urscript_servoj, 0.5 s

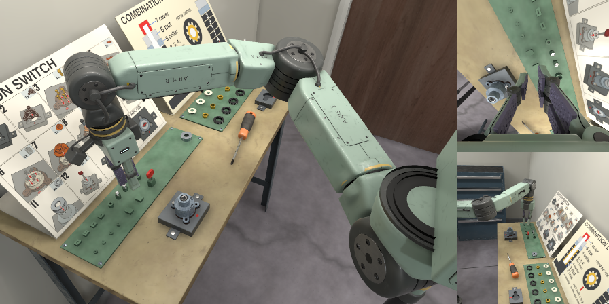R joints 48 104 -82 98 -76 100 -15, 724 1 917, -4 -8 -100, 92 -40 -1, 17. Torso joints 611. Base. Camera 359 332 1457, 28 -65 -71, -90 -43 4
servoj([0.8445, 1.8091, -1.4367, 1.7092, -1.3320, 1.7531, -0.2675])
rq_move(219)
set_torso([0.611])
set_base([0.000, 0.000, 0.0000])

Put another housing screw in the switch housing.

servoj([0.7417, 1.7303, -1.5127, 1.5944, -1.4698, 1.6888, -0.7232])
set_base([0.000, 0.000, 0.0004])
